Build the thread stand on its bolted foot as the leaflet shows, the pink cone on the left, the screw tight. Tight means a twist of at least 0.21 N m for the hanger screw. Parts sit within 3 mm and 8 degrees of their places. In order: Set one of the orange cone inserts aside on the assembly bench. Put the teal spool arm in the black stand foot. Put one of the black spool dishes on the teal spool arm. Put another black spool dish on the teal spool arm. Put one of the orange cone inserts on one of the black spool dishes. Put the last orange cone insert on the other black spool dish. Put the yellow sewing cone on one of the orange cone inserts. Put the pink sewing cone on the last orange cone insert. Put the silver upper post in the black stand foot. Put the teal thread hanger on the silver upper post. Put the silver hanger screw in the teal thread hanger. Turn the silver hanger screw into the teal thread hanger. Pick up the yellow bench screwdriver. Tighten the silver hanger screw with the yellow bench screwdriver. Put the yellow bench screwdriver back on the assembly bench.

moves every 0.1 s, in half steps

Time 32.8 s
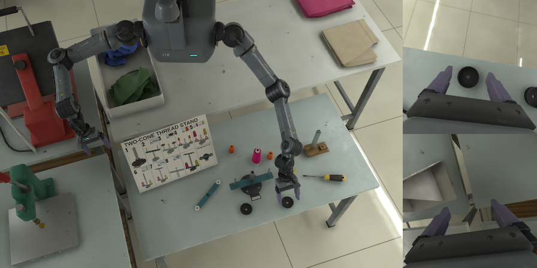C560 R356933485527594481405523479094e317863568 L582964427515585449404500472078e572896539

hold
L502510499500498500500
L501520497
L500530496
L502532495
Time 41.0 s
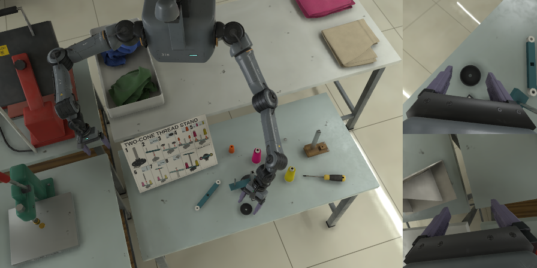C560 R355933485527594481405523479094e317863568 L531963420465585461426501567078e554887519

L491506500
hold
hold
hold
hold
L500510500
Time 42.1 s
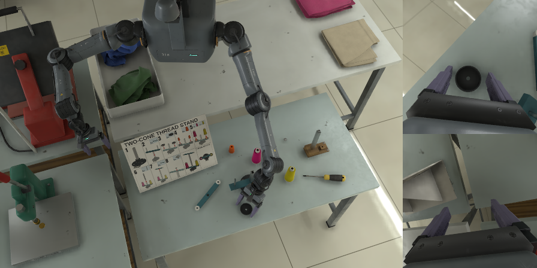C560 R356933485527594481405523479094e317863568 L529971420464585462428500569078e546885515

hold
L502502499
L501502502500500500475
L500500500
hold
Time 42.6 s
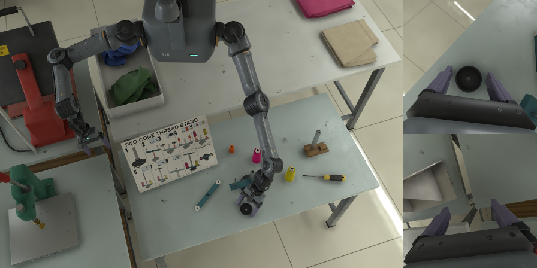C560 R356933485527594481405523479094e317863568 L530971419464585462427500569073e544884514

hold
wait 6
L498502501
hold
hold
L498494501
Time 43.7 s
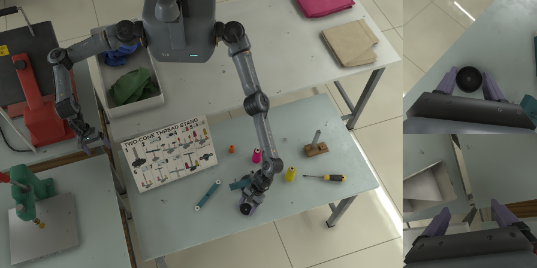C560 R356933485527594481405523479094e317863568 L529971419464585462427500569058e544884514

L498482501
L499458498
L500434496
L501416497
L500412500
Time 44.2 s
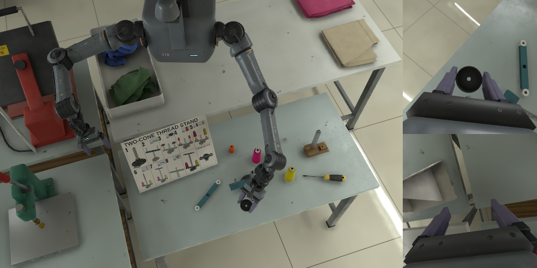C560 R356933485527594481405523479094e317863568 L529955419464585461427500569058e554885518

L501430502
L501454502
L501478502
L500494500
L500500500
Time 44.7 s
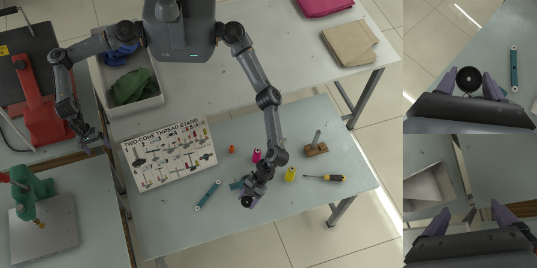C560 R356933485527594481405523479094e317863568 L529947419464585462427500569058e558883519

hold
hold
R500494500 L500494500
R500482500e500482500 L500484500e496490502
R499470498e500468500 L500470500e496474502
R499460498e500460500 L500460500e498462501
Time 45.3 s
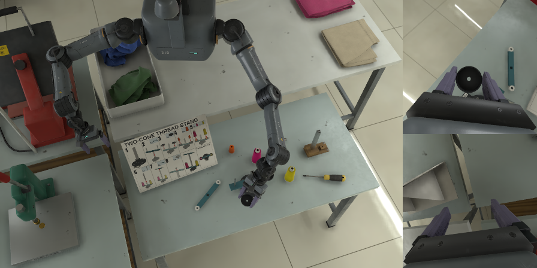C560 R355928485527594481405523479094e317859568 L529942419464585461427500569058e558880519

R500454500e500458500 L500452500e502458499
R500450500e500458500 L500450500e502458499
R500458500e500462500 L500458500e500460500
R500458500e500460500 L500460500e500460500
R500462500e500460500 L500462500e500460500
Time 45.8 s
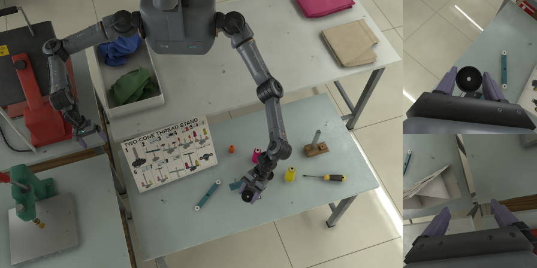C560 R355915485527594481405523479094e317848568 L529929419464585462427500569058e558869519

R500462500e500460500 L500462500e500460500
R500460500e500460500 L500460500e500460500
R500458500e500460500 L500460500e500460500
R500460500e500460500 L500460500e500460500
R500462500e500460500 L500460500e500460500
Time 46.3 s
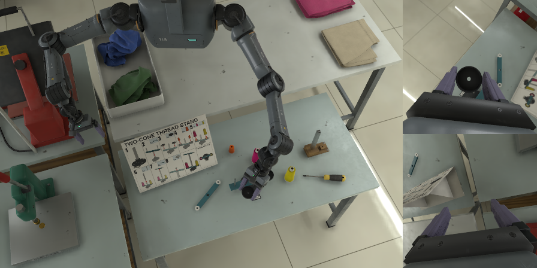C560 R355904485527594481405523479094e317836568 L529918419464585462427500569058e558857519

R500464500e500460500 L500462500e500460500
R500462500e500460500 L500462500e500462500
R500462500e500462500 L500464500e500462500
R500460500e500462500 L500462500e500462500
R500464500e500462500 L500462500e500462500
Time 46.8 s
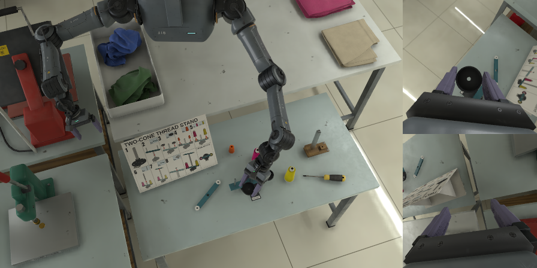C560 R355893485527594481405523479094e317826568 L529907419464585462427500569058e558847519

R500472500e500466500 L500472500e498464501
R500484500e500476500 L500486500e496476500
hold
hold
hold
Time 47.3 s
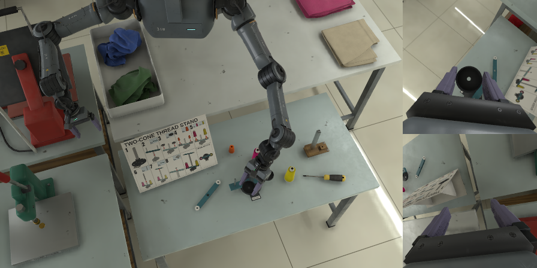C560 R356891485527594481405523479094e317820568 L529905419464585462427500569058e557841519

hold
hold
R500500500 L498506505500494500500
L493516513500486500500
L488530524500478500500
L485540532500470500500
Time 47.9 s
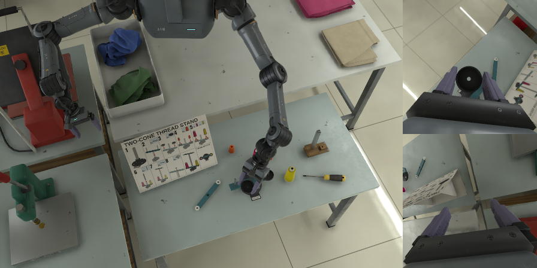C560 R356891485527594481405523479094e317820568 L528908422468585458421500561058e560847524

L483546538500466500500
L483546540498464501500
L484548542498462501500
L484550542500462500500
L483550540500464500500
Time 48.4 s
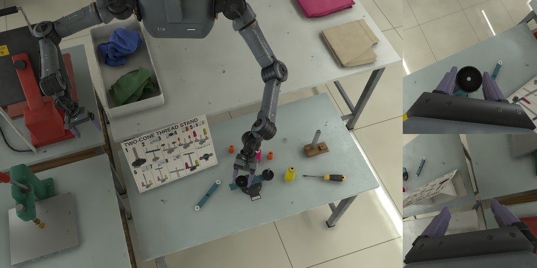C560 R356891485527594481405523479094e317820568 L523921433484585449405500530058e564861539

L483548540500464500500
L483548540500464500500
L483544538500468500500
L488532529499476498500
L493520517499484498500
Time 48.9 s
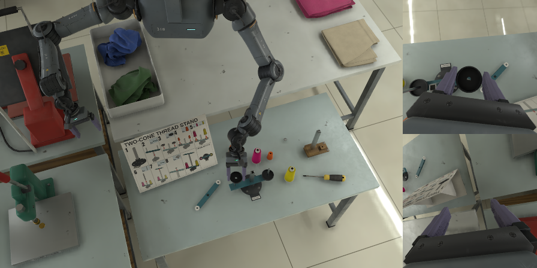C560 R355891485527594481405523479094e317820568 L519933444500585447400500500058e562869547

L497508508500492500500
L499502503
hold
hold
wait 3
L501498497
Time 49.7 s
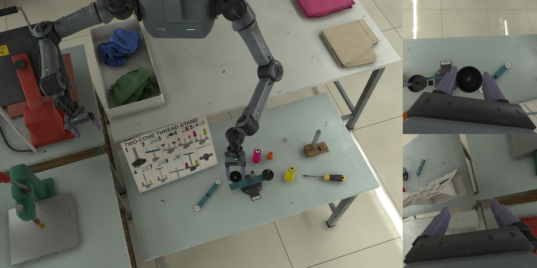C560 R355891485527594481405523479094e317820568 L519935445502585447400500497058e561870548

hold
hold
hold
L500504500
L498510501498500501500
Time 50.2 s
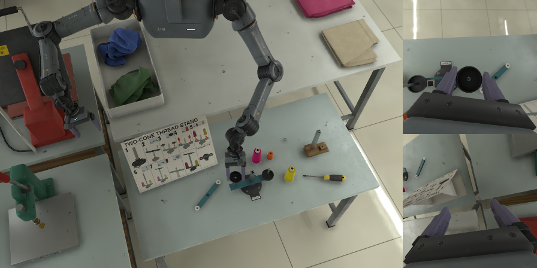C560 R355891485527594481405523479094e317820568 L519935444502585447400500497058e561870548

L498514501496500502500
L501520502
L500522500498500501500
L497524499e491508505
L500538500
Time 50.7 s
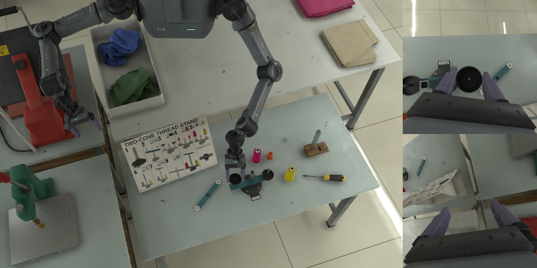C560 R356891485527594481405523479094e317820568 L518941444501584445400499497058e560871549

L501552502
L500558500
L500558500
L500550500
L500538500
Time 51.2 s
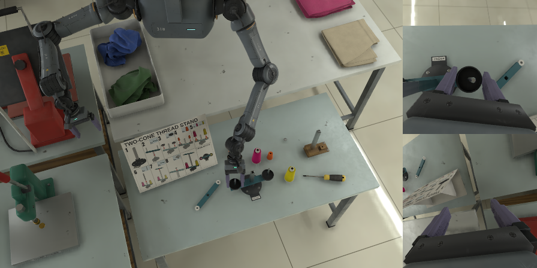C560 R355891485527594481405523479094e317820568 L519956444501584445400499497058e556873547

L500524500
L500514500
hold
hold
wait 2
L499502503
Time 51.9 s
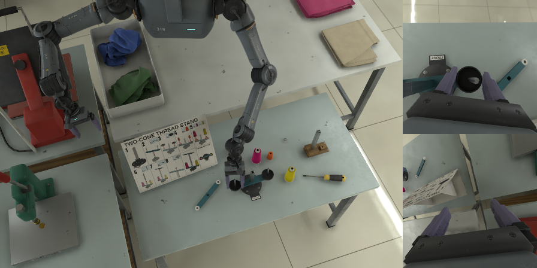C560 R356891485527594481405523479094e317820568 L518959444501584445400499497058e554873547

hold
L499502503
hold
hold
L501502502501500502510
L501502502501500502508
